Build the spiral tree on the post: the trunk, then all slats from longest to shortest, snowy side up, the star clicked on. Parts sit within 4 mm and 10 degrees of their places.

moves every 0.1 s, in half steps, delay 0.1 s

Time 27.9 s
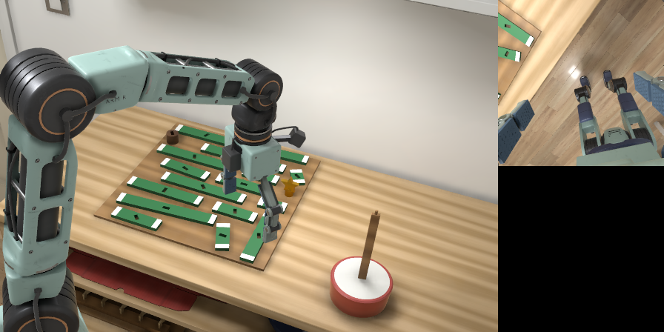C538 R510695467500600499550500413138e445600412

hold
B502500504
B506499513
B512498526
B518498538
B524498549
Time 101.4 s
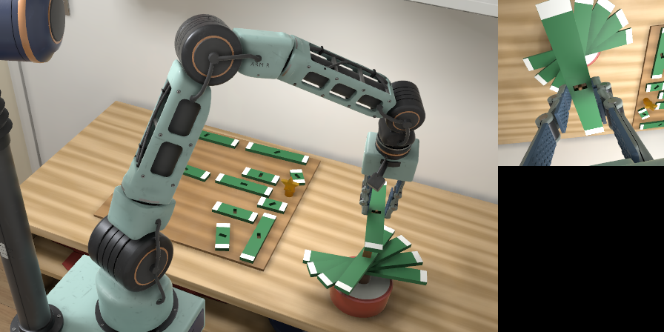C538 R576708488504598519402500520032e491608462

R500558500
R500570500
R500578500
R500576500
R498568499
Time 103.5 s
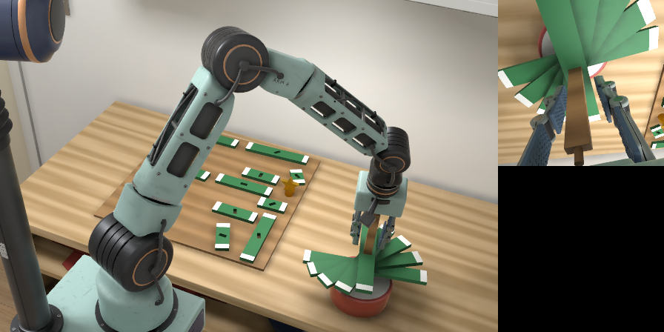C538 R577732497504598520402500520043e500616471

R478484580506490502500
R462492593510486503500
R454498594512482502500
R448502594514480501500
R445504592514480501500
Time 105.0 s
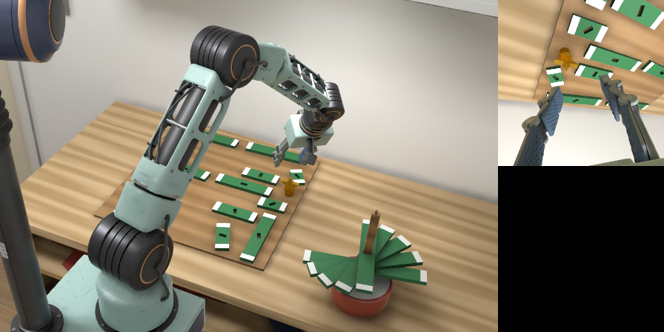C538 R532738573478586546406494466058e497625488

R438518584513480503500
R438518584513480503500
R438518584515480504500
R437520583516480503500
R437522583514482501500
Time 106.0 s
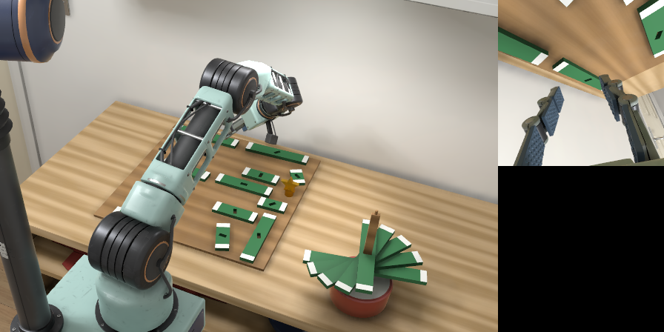C538 R497750619455573551426501433058e498656510

R443532575509490502500
R451534563
R466532547503500500500
R479528529
R491520514
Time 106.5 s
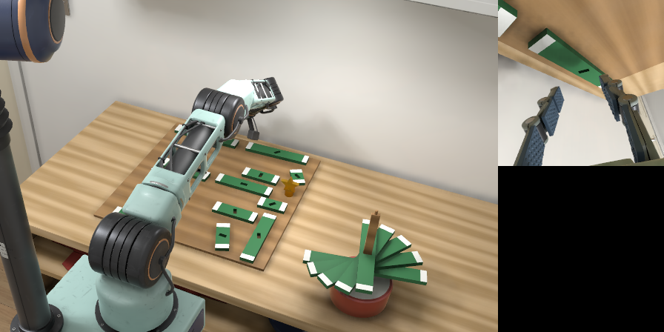C538 R487758631452571551429503430058e492676518

R498508506
hold
hold
hold
R500510500
R502522501
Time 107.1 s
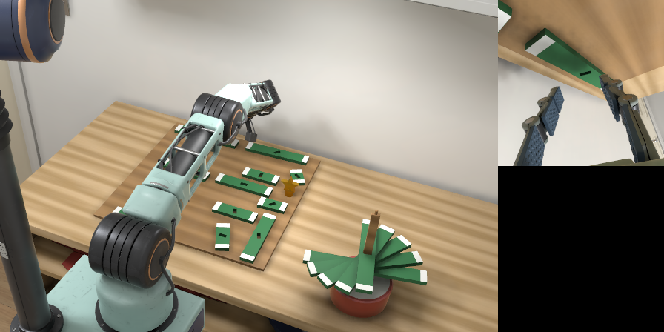C538 R486760632453571552428503430058e492677519

R502528501
R500526500
R500522500
R499518502
hold
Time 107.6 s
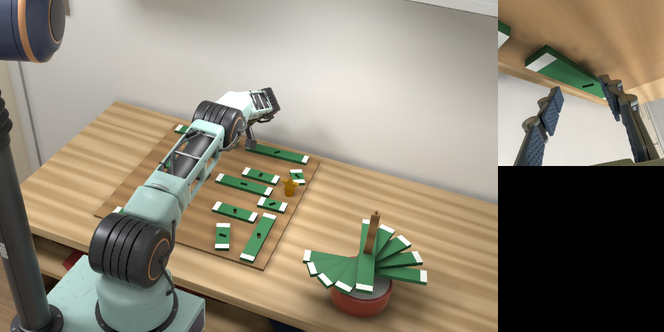C538 R486766632452571552428503430058e492683519

hold
R500498500500500500465
hold
hold
hold
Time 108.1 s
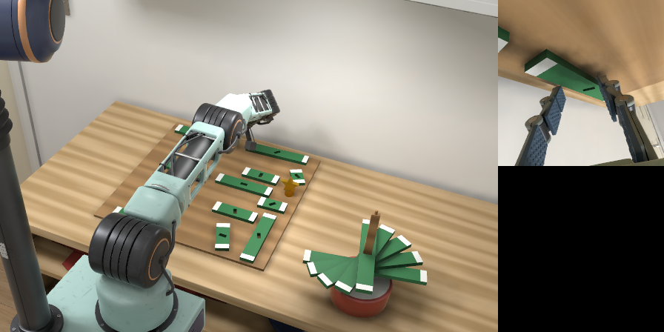C538 R486766632452571552428503430041e492683519

R501506498
hold
hold
hold
R501498498
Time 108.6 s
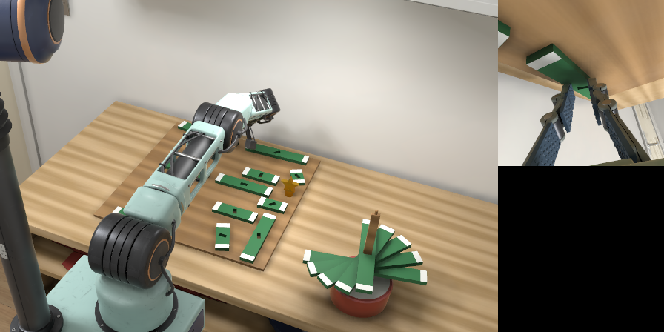C538 R486765633452571552429504430023e492683519

R501484498500500497500
R499470502505498491500
R497466503510496485492
R495474506511496480500
R493484512511496480500
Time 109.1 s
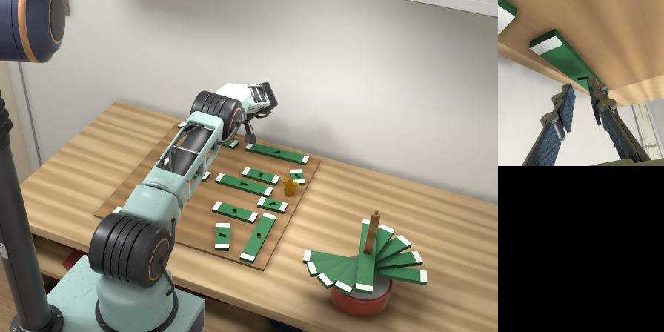C538 R486759633458572556431515429015e491671518

R488494518510498482500
R485504521509498486500
R485504521
R490502518
R494500508
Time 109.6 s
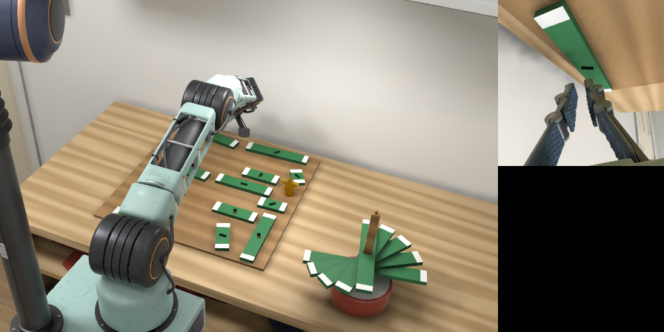C538 R483758638464572559434526429015e486671520

R496500502
hold
hold
R502512501
R502522501
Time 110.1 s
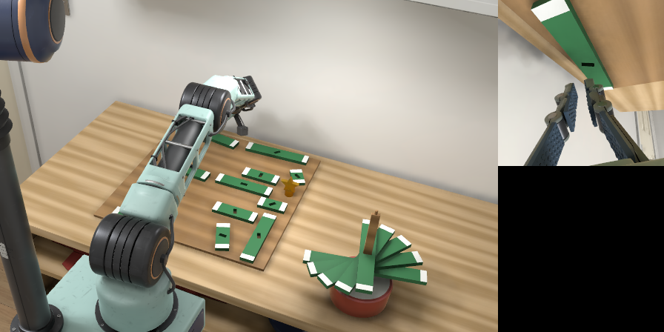C538 R482759639464572559434526429015e486672520

R502524501
R500518500
R500516500
R500512500
R500508500
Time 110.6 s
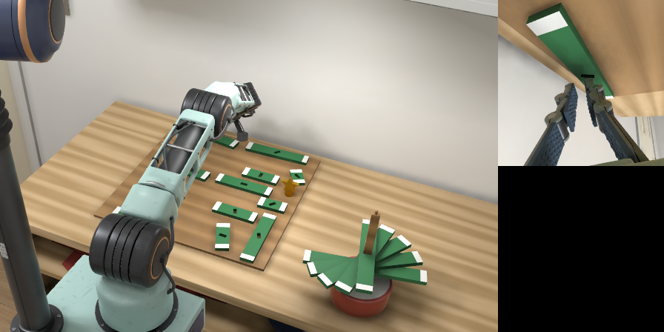C538 R482764639464572559434526429015e487676520

hold
hold
hold
R499500492
R498502483
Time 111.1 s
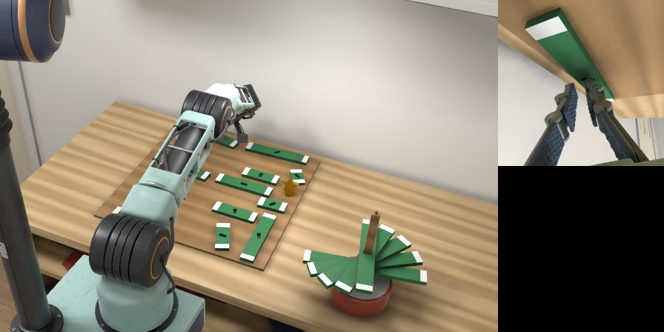C538 R482765638464572559434526429015e487675520

R497502479
R497500479
R498502477
R498502477
R498502477
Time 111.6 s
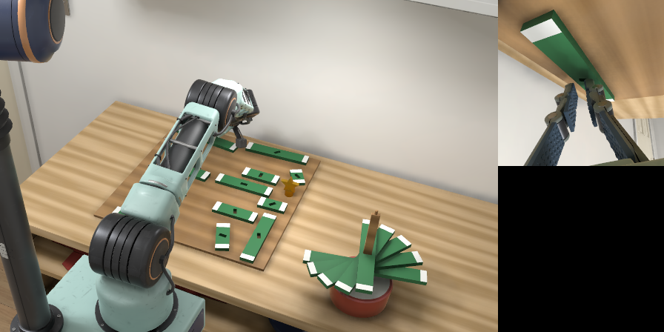C538 R481765632464572560434526429015e489668518

R498500477
R498500477
R498500480
R497500479
R499500479
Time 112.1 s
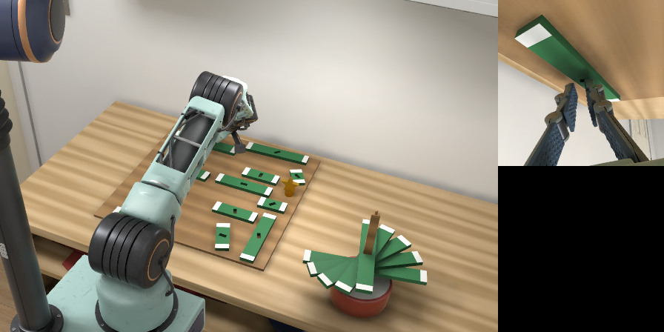C538 R481765627464572560434526429015e492662515

R498500477
R498500477
R499502479498500499500
R497502482
R497502487
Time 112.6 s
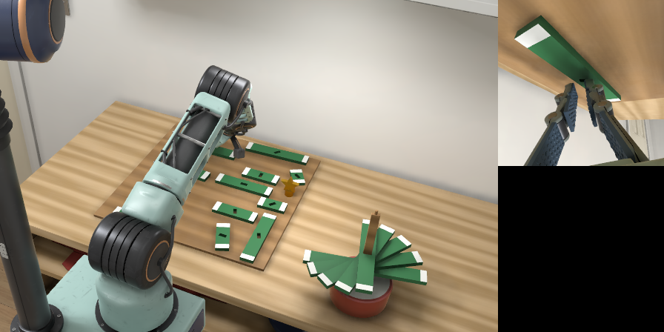C538 R480765621465572560434526429015e495658512

R501498496
R500486500
R499472502
R500468500
R500472500
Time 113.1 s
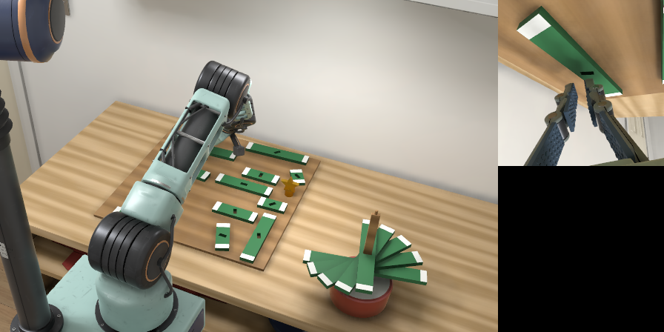C538 R480760621465572560434526429015e494654511

R500486500
hold
hold
hold
R503496500498496499528
R504492498493492496500
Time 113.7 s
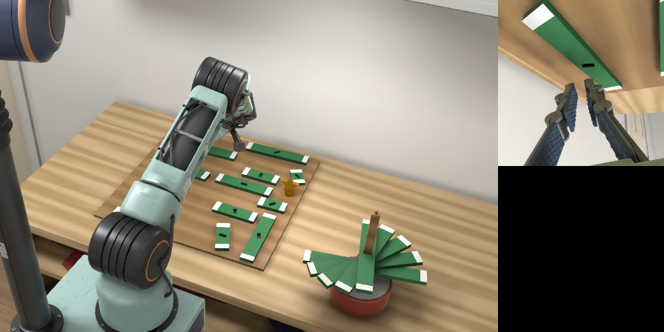C538 R481758620464573559435526428016e493653511

R505488497487486494500
R507484495482480490500
R509484495479478488500
R509484495478478489500
R508490494479480491500
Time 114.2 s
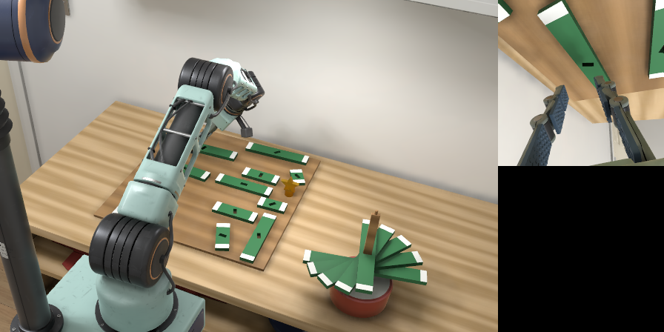C538 R482754619462583541449518416043e485657516

R509494495484482492500
R507506495487484494500
R505518497488488493500
R503526497493494496500
R501526498
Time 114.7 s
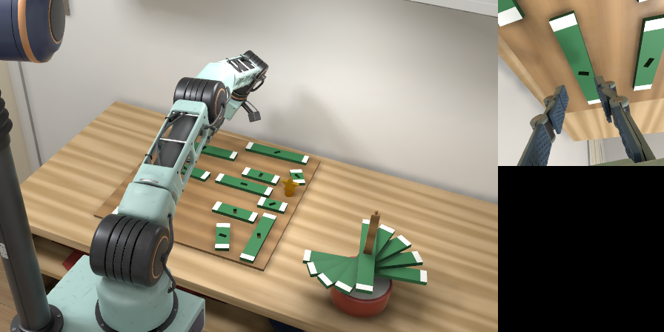C538 R484756617464591522463508407043e483671520

R503516500
hold
hold
R500500500
R500502500
